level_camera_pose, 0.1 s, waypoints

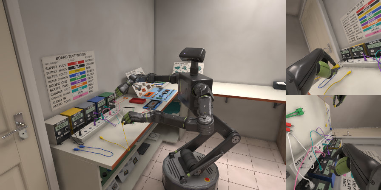R -233 499 1435, -72 70 5, -15 -9 -99, 12, tips 15 28 124, 15 67 126, 6 44 74, -10 40 66, -21 39 60. L -135 537 1047, -79 61 12, 61 74 28, 1, tips 16 -35 124, 16 -58 125, 7 -45 64, -10 -43 57, -22 -42 51. Base. Camera 665, -1 32 95, 100 2 0
R442625609428570505485491401012t500500500i500500500m500500500r500500500l500500500 L466634512421561512561574528001t500500500i500500500m500500500r500500500l500500500 B500500500

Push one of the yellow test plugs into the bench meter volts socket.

R442625609428570504486492401012 L466634512421561512561574528000t500492498i501507498m500500499
